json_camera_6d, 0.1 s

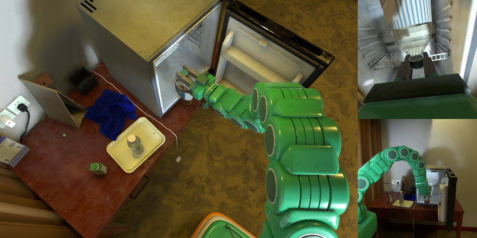R 14 -179 947, -74 -58 34, -67 69 -28, 29. Camera 1051, -2 -39 -92
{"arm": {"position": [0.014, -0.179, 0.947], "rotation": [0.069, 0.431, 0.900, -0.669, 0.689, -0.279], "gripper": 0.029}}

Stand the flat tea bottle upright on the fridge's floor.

{"arm": {"position": [-0.012, -0.203, 0.957], "rotation": [0.069, 0.434, 0.898, -0.681, 0.679, -0.276], "gripper": 0.000}}
